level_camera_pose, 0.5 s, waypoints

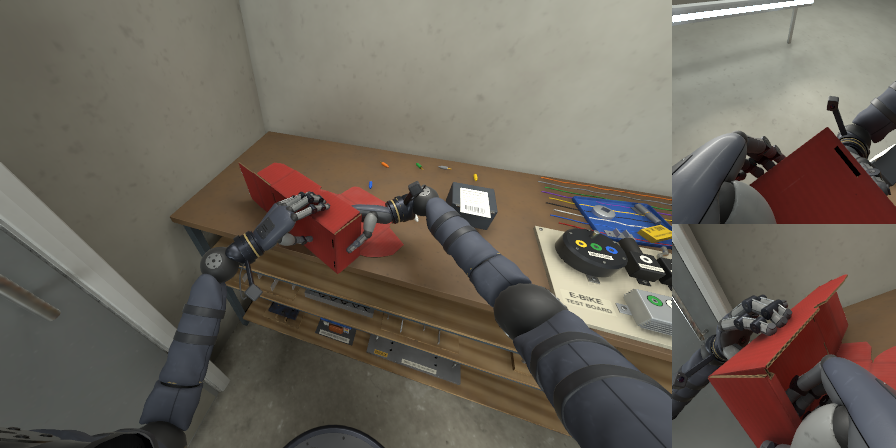R 15 464 403, -58 46 -67, -80 -14 59, 20, tips 16 22 124, 21 59 126, 4 55 125, -13 51 122, -28 53 109. L -47 422 425, 73 43 53, -38 90 -21, 86, tips 14 4 124, 21 -97 125, 3 -97 125, -13 -97 121, -28 -97 106. Base. Head 8 45. Camera 1366, 0 71 71, 100 0 0
R504616351442546433420486559020t500500500i500500500m500500500r500500500l500500500 L488605356573543553462590479086t500500500i500500500m500500500r500500500l500500500 B500500500 E500500

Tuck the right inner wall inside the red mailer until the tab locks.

R505616349434546441428482567004t500526493i499483494m500496499l500499500 L497606350558547566467588466073t502499501i500502500m501502500 B499500500
